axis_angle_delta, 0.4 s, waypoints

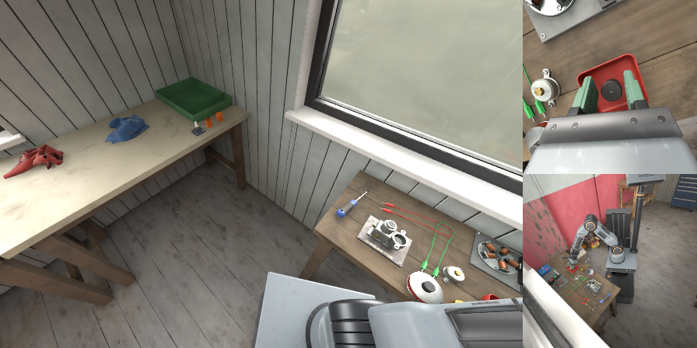R 203 -461 849, 39 -37 -84, -69 -73 0, 43. Base. Head 12 49. Camera 16 182 1476, 64 14 -75, 21 -98 0

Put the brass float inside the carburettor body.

position: 0.0 0.2 2.3; rotation: -0.43 -0.09 0.90 1.1; gripper: 5.0
base: 0.0 0.0 0.0
